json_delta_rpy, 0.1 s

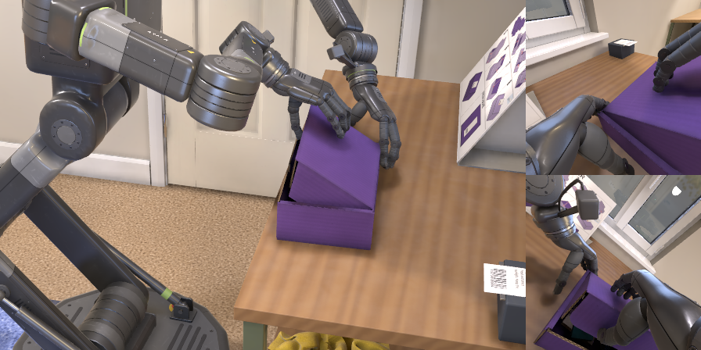R 445 16 895, 25 1 -97, 97 6 25, 67, tips 14 4 124, 21 86 126, 4 86 125, -13 87 122, -28 90 109. L 515 94 817, -22 -45 -87, -90 44 0, 96, tips 15 12 123, 21 -108 123, 4 -106 126, -12 -107 122, -28 -103 103. Base. Camera 678 -1459 1662, -20 84 -50, 97 24 2

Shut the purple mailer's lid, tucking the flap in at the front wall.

{"right": {"position": {"x": -2.7, "y": -0.4, "z": -5.7}, "rotation": {"roll": 0.0, "pitch": -1.3, "yaw": 0.2}, "grip": 0.53}}
